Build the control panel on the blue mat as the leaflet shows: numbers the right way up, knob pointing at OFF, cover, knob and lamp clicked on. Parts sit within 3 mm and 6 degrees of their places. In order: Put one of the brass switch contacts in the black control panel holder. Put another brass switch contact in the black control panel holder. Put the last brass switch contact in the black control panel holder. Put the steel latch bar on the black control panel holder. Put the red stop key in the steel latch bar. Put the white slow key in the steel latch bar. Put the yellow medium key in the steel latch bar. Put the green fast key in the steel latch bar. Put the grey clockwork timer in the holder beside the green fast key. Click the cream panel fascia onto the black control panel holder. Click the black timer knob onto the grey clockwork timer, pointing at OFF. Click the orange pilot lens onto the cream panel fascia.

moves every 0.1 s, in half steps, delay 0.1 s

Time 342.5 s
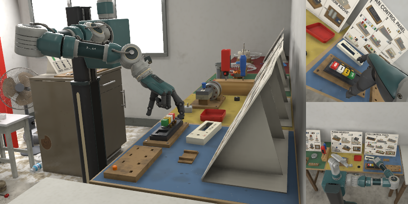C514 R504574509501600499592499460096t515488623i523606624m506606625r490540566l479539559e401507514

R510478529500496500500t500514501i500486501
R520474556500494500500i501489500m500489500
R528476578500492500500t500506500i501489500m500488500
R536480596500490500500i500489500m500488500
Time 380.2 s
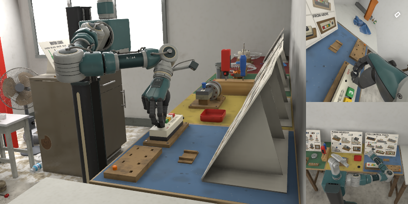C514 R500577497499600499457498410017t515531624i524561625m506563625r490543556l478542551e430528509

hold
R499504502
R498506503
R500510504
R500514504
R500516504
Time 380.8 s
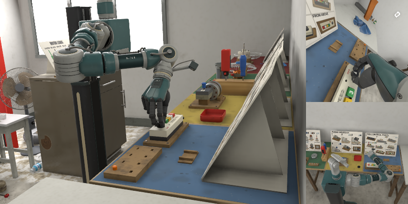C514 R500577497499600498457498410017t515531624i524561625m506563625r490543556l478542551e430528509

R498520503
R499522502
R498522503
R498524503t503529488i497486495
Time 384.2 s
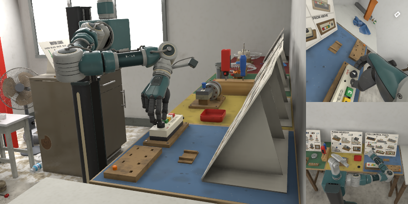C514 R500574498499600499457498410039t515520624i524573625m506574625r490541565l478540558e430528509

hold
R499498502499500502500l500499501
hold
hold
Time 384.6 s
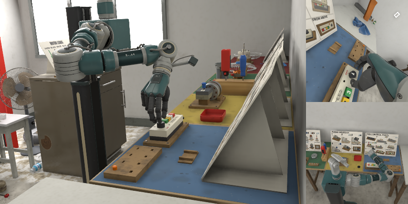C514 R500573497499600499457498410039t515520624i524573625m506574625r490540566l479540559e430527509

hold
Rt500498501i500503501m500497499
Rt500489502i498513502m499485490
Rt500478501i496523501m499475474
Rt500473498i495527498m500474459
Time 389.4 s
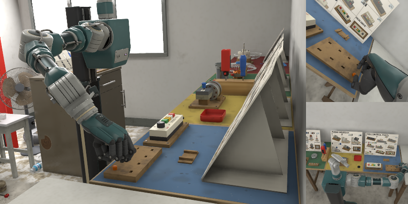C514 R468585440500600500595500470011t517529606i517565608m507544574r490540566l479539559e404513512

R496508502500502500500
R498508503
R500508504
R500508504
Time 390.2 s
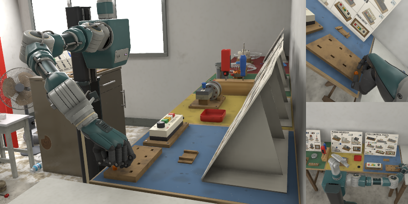C514 R468589440500600500595500469011t517529606i517565608m507544574r490540566l479539559e405514512

hold
Rt500505500i500495500
R500498504
hold
Ri500495500
Rt500501500i501495500
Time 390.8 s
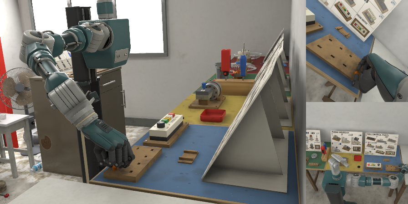C514 R468589440500600500595500469004t517533606i518561608m507544574r490540566l479539559e405514512

Rt500501500i501495500
Rt500502500i501495500
Rt500499499i500499499
Rt500502498i500497498m500500499r500500499l500500499
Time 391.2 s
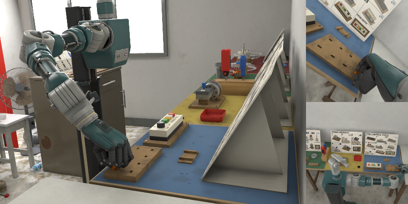C514 R468589440500600500595500469001t517534607i519556608m507544574r490540566l479539559e405514512

Rt501505497i501496497m500500497r500500497l500500497
Rt501506497i501495497l501500497
Rt501507497i501494497m500500497r500500497
Ri501493497m500500497r500500497l501501498
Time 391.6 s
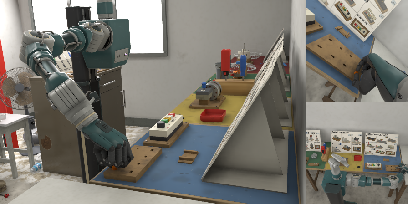C514 R468589440500600500595500469001t518534606i519556608m507544572r490540564l479539557e405514512

Rm500500497l501501498
Rm500500497r500500497l500500498
R498496503m500500497r500500497l500500498
R498482503
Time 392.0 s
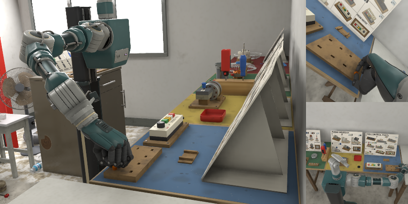C514 R468589440500600500595500469001t518534606i519556608m507544568r490540561l479540555e405514512

R498462503m500500497r500501498l500501498
R501430505
R507406511m500500497r499501498l500501498
R513392522
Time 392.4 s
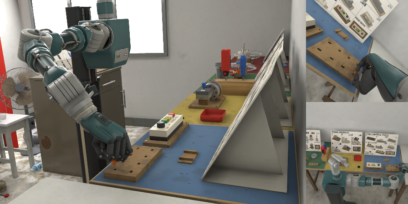C514 R468582440500600500595500469001t518534607i519556609m507544565r491541558l479541552e403512513

R517390534
R527392549m500501499r500502499
R534400560
R545414573
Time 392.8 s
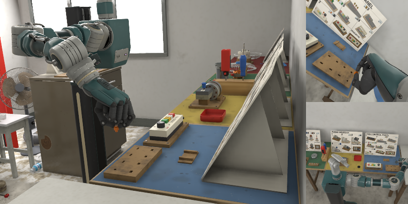C514 R472561446500600500595500469001t518534606i519556609m507544563r490541556l478541551e397507515

R550430584
R554448593
R558464598e497502501
R560482601
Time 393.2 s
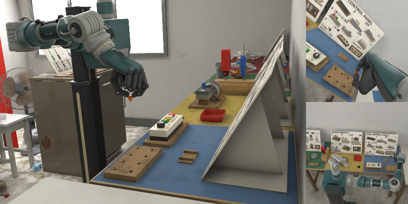C514 R483545464500600500595500469002t518534606i519556609m507545563r490543556l478541551e394504517

R562498603
R560520602
R559536600
R554556593
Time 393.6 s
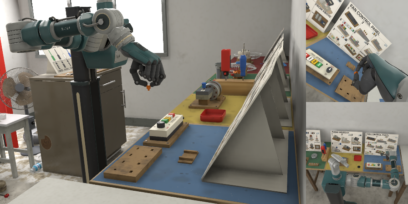C514 R494546481500600500595500469002t518534607i519556609m507545563r490543556l478541551e395505516

R547570582
R539586568
R529594552
R518592536
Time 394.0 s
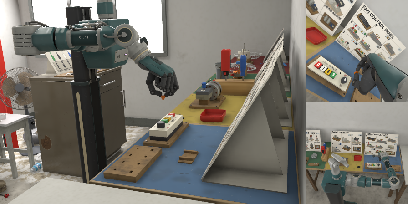C514 R504559497500600500595500469002t518534607i519556609m507545563r490543556l478541551e400508514

R508578521
R503556511
R501536505
R500520504500500500500
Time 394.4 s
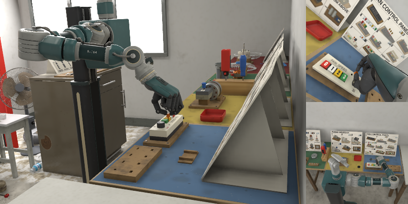C514 R507575502500600500595500469002t518534607i519556609m507545563r490543556l478541551e403511513

R499510502
R499504502
hold
hold
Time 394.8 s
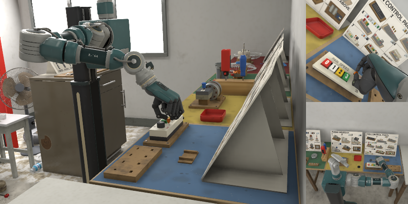C514 R507579502500600500595501469002t518534607i519556609m507545563r490543556l478541551e404512512

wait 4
R499500502501500498500
R500502500502502497500
R501506498503502495500
R500508500
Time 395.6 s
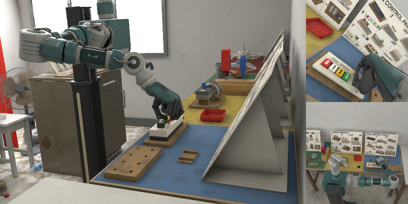C514 R507579502500600501595500468002t518534607i519556609m507545563r490543556l478541551e404511512

R499508502
R498508503
R500508504
hold
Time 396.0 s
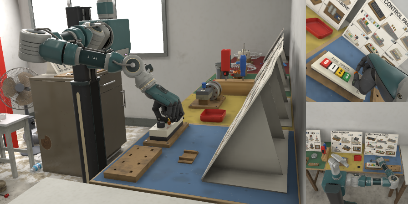C514 R508581501502600502595499468002t518534607i519556609m507545563r490543556l478541551e404512512

R499498502
hold
hold
hold
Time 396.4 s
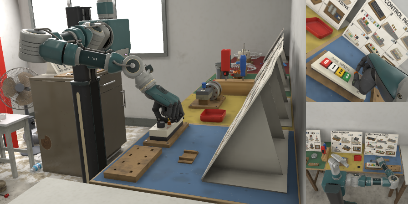C514 R508581501502600502595499468002t518534606i519556609m507545563r490543556l478541551e404512512

hold
hold
R498500503t501508496i502492494
R498504503t501511494i502489492
R500506504t501512494i502488492
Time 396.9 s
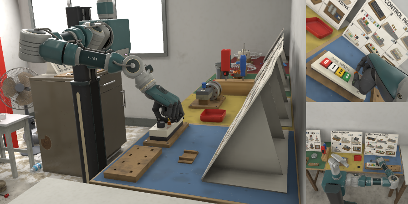C514 R508581501502600502595499468002t518534606i519556608m507545563r490543556l478541551e404512512

R500510504t501513494
R499514502t501512494l500501500
R499518502
R499522502
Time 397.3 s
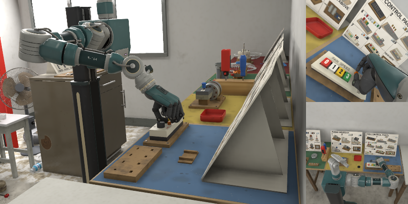C514 R508581501503600501595498468002t518534606i519556608m507545563r490543556l478541551e404512512

R499524502
R502500501500500500500
R502500501
hold
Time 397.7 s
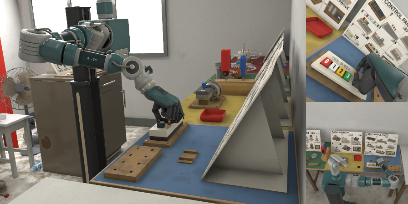C514 R507581501503600501595498468002t518534606i519556608m507545563r490543556l478542551e404512512

hold
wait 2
R499498502499500502500
R499496502
R499494502
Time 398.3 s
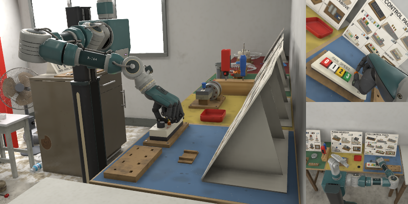C514 R508581501503600501595498468002t518534606i519556608m507545563r490543556l478542551e404512512

Rt501513493
hold
hold
R498498503
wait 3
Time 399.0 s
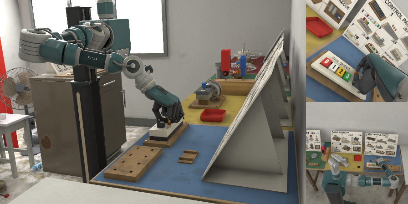C514 R508581501502600501595498468002t518534607i519556609m507545563r490543556l478542551e404512512

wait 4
Rt501509495i502491495
Rt500503499i500497499
Rt500499500i500501500
Rt500498500
Rt500497500i500503500
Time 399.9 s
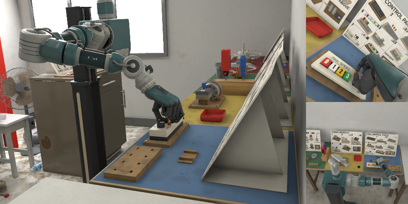C514 R508581501502600501595498468002t518534607i518556609m507545563r490543556l478542551e404512512

Rt500496500
Rt500494500i499508499m500499502r500499502l500499501
Rt499490500i498512499m500499506r500500504l501498503
Rt498486501i498516499r500499503l501498506
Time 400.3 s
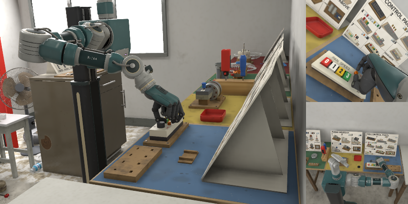C514 R507581501502600501595498468008t518530607i518560609m507545563r490543556l478542551e404512512

Rt498488502i498514500m500500506r500498506l500499503
Rt498493501m500500506r500499504l500500502
Rt499498500r500500504l500500502
Rr500500502
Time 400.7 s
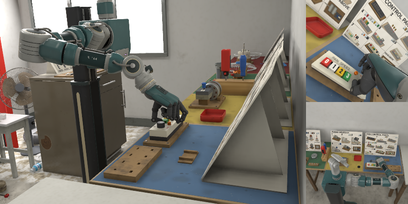C514 R507581501502600501595498468030t516516608i516577608m507544571r490540562l478540556e404512512

Rt501500499m500500502r500500502
R501496503l500500502
R499484502r500500502
R499466502
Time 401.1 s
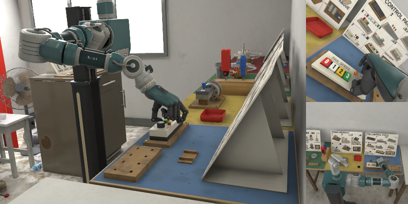C514 R508581501502600501595498468031t516516607i516578608m507544574r490541565l478540558e404512512

R497440501l501499501
R493422500
R480408498
R468406495
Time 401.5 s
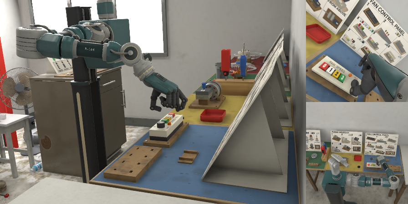C514 R507569501502600501595498468031t516516607i516578608m507544575r490541566l479539560e402509513

R462418493
R462438493
R471460494
R480474498
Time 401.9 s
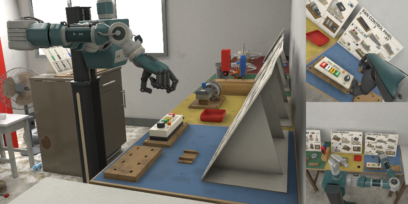C514 R499554499503600501595498468031t516516607i516578608m507544575r490541566l479539560e394503517

R488484500
R493490500
hold
hold
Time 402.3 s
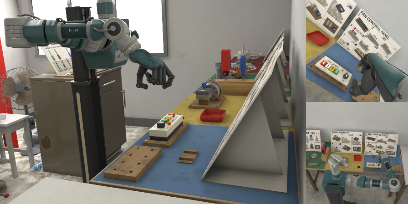C514 R497551499502600501595498468031t516516607i516578608m507544575r490541566l479539560e392501519

hold
hold
hold
hold
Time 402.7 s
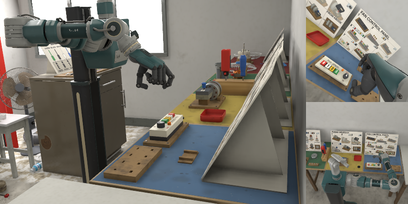C514 R497551499502600501595498468031t516516607i516578608m507544575r490541566l479539560e392501519

hold
hold
hold
hold
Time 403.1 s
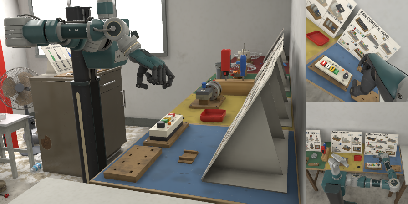C514 R497551499502600501595498468031t516516607i516578608m507544575r490541566l479539560e392501519

done
